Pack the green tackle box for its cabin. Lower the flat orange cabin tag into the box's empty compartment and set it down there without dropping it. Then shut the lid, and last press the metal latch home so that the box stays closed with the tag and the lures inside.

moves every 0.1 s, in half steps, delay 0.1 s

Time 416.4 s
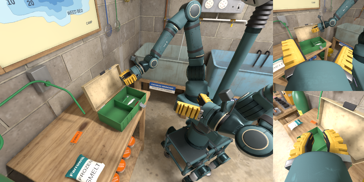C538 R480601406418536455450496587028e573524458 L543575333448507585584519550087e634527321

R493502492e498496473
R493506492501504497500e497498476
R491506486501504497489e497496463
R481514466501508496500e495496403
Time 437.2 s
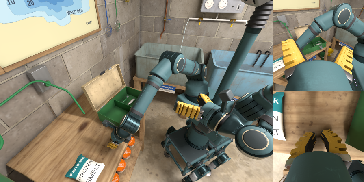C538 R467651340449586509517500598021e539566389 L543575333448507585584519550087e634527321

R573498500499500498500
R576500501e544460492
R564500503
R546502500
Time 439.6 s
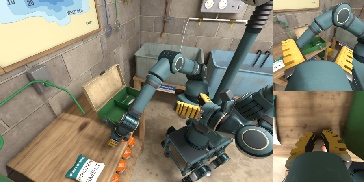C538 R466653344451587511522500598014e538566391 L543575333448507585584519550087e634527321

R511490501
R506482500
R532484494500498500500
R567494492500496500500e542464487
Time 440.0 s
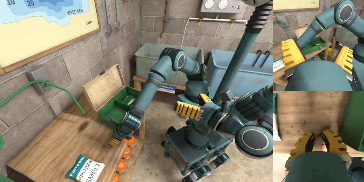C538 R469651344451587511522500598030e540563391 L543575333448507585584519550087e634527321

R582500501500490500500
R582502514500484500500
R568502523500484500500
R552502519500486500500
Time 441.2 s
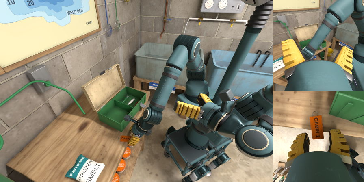C538 R491651347450586504508500600052e554549391 L543575333448507585584519550087e634527321

R497514499
R497518499
R497516499
R499510498
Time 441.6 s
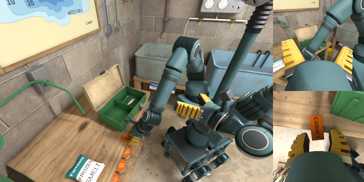C538 R491654347450587504508500600052e553551390 L543575333448507585584519550087e634527321

hold
hold
R500500500500500500473
hold
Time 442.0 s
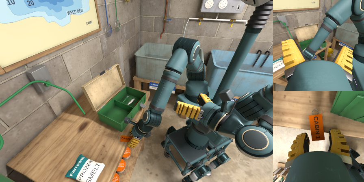C538 R491655346450587504508501600052e553551389 L543575333448507585584519550087e634527321

hold
hold
hold
hold
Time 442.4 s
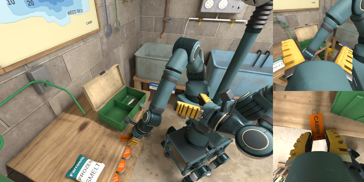C538 R491655346450586504508501600034e553551389 L543575333448507585584519550087e634527321

hold
hold
R500478500
R500452500
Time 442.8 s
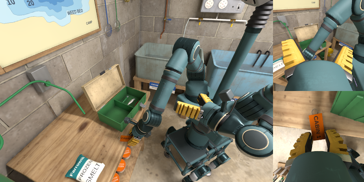C538 R491655346450586504508500600034e553551389 L543575333448507585584519550087e634527321

R500432500
R497422505
R490416514501502497500
R481414527501502496500
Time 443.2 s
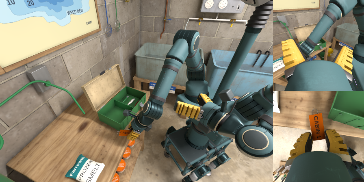C538 R490640347450587504508500600034e554545397 L543575333448507585584519550087e634527321

R468438552500500494500
R456468575499500492500
R446490588498502488500e474492563
R446498588498502488500
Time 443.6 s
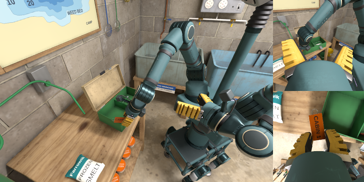C538 R483628359455589504509500600034e551539411 L543575333448507585584519550087e634527321

R448500588499502490500
R453500582499502490500
R460500567499502492500
R474500544500500494500
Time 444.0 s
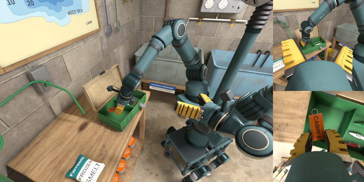C538 R472628378462593504511500599034e545539423 L543575333448507585584519550087e634527321

R486500523
hold
R498500501
R500500500
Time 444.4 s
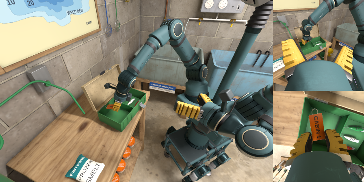C538 R469628382464593504510500599034e543540427 L543575333448507585584519550087e634527321

hold
hold
R495526504500500494500
R492552507499500490500
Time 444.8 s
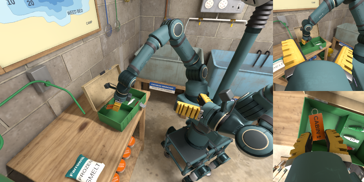C538 R469628382464593504510500599034e543540427 L543575333448507585584519550087e634527321

R490568507499500490500
R494570506498500494500
R499562503
R501554502499500498500
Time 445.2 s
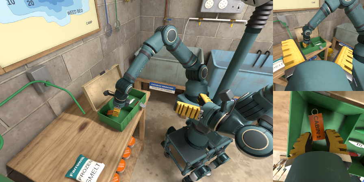C538 R468643384470595503510500599034e537546425 L543575333448507585584519550087e634527321

R500540500
R500528500
R500520500
R500518500500500500512
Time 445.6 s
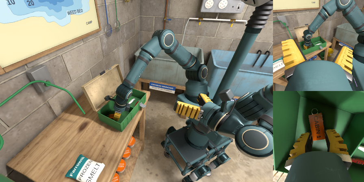C538 R468651384471596503510500599034e533550423 L543575333448507585584519550087e634527321

hold
R500504500
hold
hold
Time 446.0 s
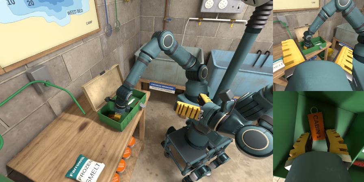C538 R468653384471596503510500599041e533551422 L543575333448507585584519550087e634527321

hold
hold
hold
R500472500e513486500
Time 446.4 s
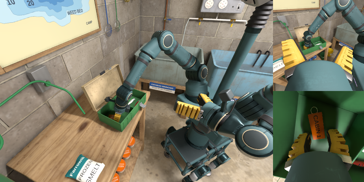C538 R468653384471596503510500599044e533551422 L543575333448507585584519550087e634527321

R500442500e523472512
R501416502503496501500
R501404508506492500500
R500402513510484499500
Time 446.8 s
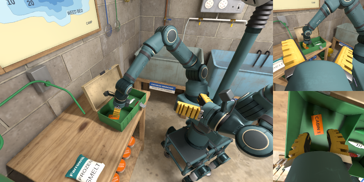C538 R468639384471596503508499600044e537546425 L543574333448507585584519550087e634527321

R500408519516474497492
R501414523518470496500
R500412525520468498500
R501410523520468498500
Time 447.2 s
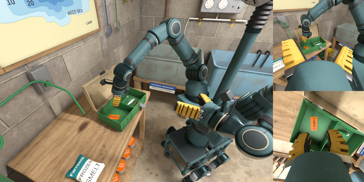C538 R468619388471595508489488599044e542540432 L543575333448507585584519550087e634527321

R501410523520468498500
R499412523518470498500
R497416524518470498500
R494426527518468498500
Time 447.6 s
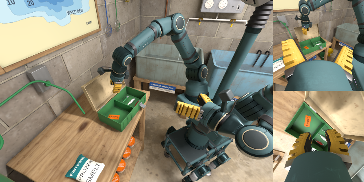C538 R468600393469594515467475591038e547536437 L543575333448507585584519550087e634527321

R487440531520468498500
R480460536518468498500
R472478538518468498500
R464490545518468498500
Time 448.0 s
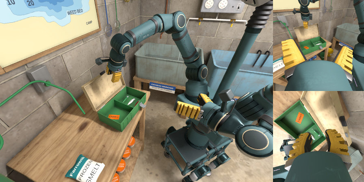C538 R465589400466592520446464576038e549534440 L543575333448507585584519550087e634527321

R460500546516468499500
R459504549516468499500
R461506544516470499500
R467504536513476500500
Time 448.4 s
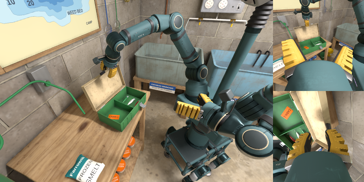C538 R456589411462590523430456556038e547536443 L543575333448507585584519550087e634527321

R478502524508484499500
R490500514504490501500
hold
R500500500
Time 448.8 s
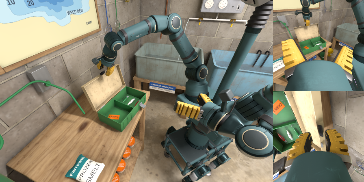C538 R452589415460588524424453545038e545537444 L543575333448507585584519550087e634527321

hold
R498506501
R491526505
R489544506e491506490
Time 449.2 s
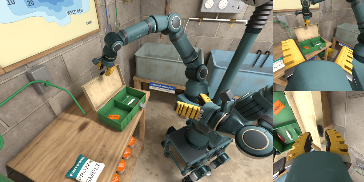C538 R452590415459588524424453545038e545537444 L543575333448507585584519550087e634527321

R518534490503500503500e510492493
R553506469504500507500
R578500454505500509500
R581500451507500510505
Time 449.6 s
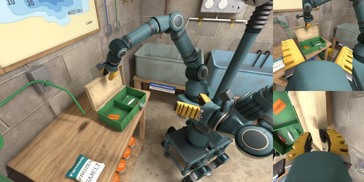C538 R458595412456586526426449544037e548535444 L543575333448507585584519550087e634527321

R579506452511500513500
R579514452512500519510
R576528455511500522500
R567544460510500520500
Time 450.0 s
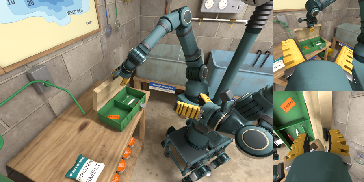C538 R475597401446578532433437540049e557530442 L543574333448507585584519550087e634527321

R558560465512502517500
R550570467512502517500
R545572471510500518500
R540574475510500518500
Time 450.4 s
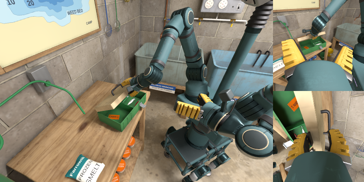C538 R488610394436567538443425534049e557530435 L543575333448507585584519550087e634527321

R532568482509500516500
R525560486508500512500
R516550491505500509500
R511544494505500509500
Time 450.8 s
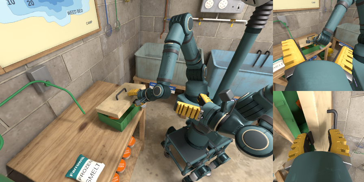C538 R494624390429556542452417529049e553534423 L543575333448507585584519550087e634527321

R505536496504500507500
R503532497504500505500
R502530499503500503500
R500528500503500503500
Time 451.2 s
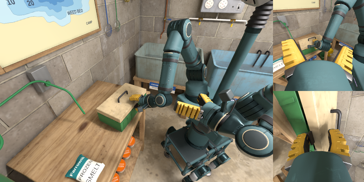C538 R495632389426551544456414526049e550538415 L543575333448507585584519550087e634527321

R500518500
R500506500
hold
hold
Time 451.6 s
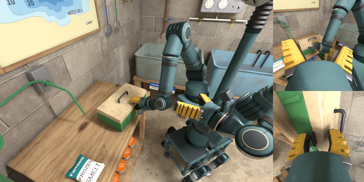C538 R495635389426550544457413526049e549541412 L543575333448507585584519550087e634527321

R518490490498500501500
R534478481496502499492
R534462487486506496500
R519450500474508491485 L499504503
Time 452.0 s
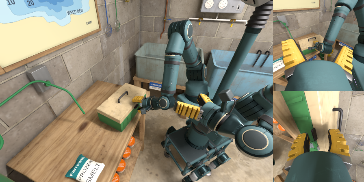C538 R500632387426552544457414528049e551539412 L543575333448507585584519550087e634527321

R507444510469510489500 L490522522496496493500
R504446513469512489491 L482544541491490486492
R501454516467512487500 L476562558486486481500
R496464527465510488491 L471576568484482476487
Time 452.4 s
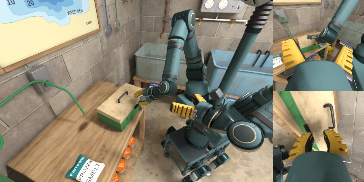C538 R502620389434566536454427550028e557531426 L540581339444514582583515554087e634527321

R491478537465510490500 L469582573483482474500
R485486545467512489491 L469582573481482474494
R483494545469512487500 L468580571481482474500
R482496548467512487494 L467582573483480474494
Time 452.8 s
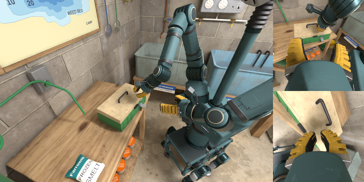C538 R500616397443579523453446570014e562527442 L533598354439534572578508562070e629527322

R481496552465512488500 L467582575483480474500
R480496550467510489492 L469582573481480474494
R482500548467510489500 L469582573481482474500
R483506545467510487500 L469580573484482476493
